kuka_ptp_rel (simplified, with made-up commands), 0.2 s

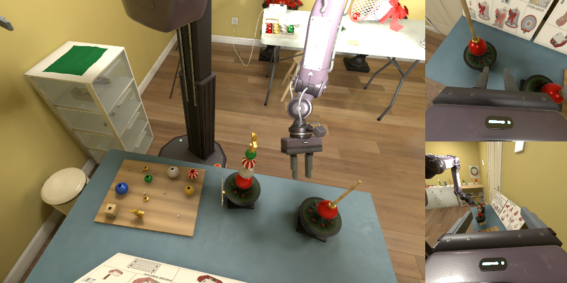R joints 68 49 -62 86 -45 58 -133, 529 -53 552, -17 98 -7, 98 17 10, 110. L joints 26 103 -127 98 45 -23 -56, 120 671 190, 46 50 -73, 74 -68 0, 32. Torso joints 900. Base. Camera 560 669 765, -48 -40 -78, -65 76 1

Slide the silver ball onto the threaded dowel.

R: PTP_REL {A1 -0.16, A2 0.15, A3 0.05, A4 0.17, A5 0.06, A6 0.00, A7 -0.05}
L: PTP_REL {A1 -5.78, A2 -4.30, A3 0.14, A4 2.80, A5 9.95, A6 -1.04, A7 -9.55}
SET_torso({t1 0.9})
